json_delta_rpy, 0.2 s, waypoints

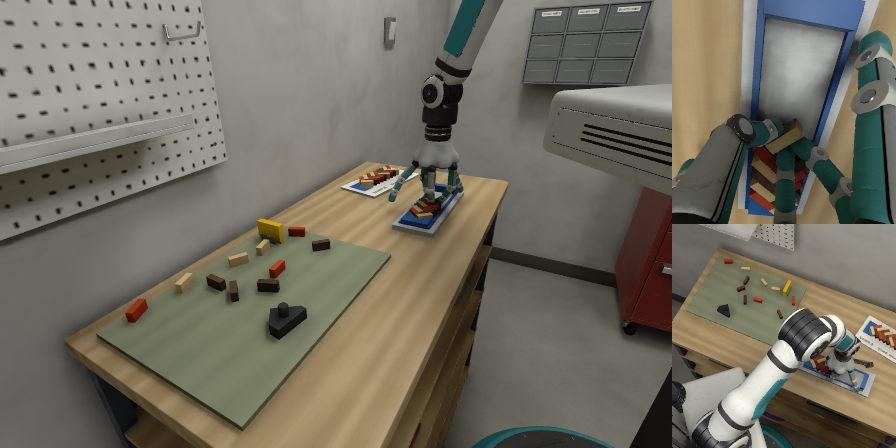R 510 195 855, 0 0 -100, -100 -5 0, 12, tips 0 -15 147, 96 -31 142, 9 12 147, -6 11 146, -93 -31 143. Base. Camera -266 585 1207, 88 -16 -45, -20 -98 -3

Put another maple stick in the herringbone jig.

{"arm": {"position": {"x": 0.5, "y": -1.2, "z": -0.5}, "grip": 0.10, "thumb": {"thumb_x": 0.0, "thumb_y": -2.0, "thumb_z": -0.5}, "index": {"index_x": 1.3, "index_y": -0.3, "index_z": -0.8}, "middle": {"middle_x": 1.4, "middle_y": 2.0, "middle_z": 0.0}, "ring": {"ring_x": -3.1, "ring_y": 2.5, "ring_z": 0.6}, "little": {"little_x": -1.0, "little_y": -0.5, "little_z": -0.5}}, "base": {"forward": -0.1, "left": 0.2, "turn_left": 0.0}}
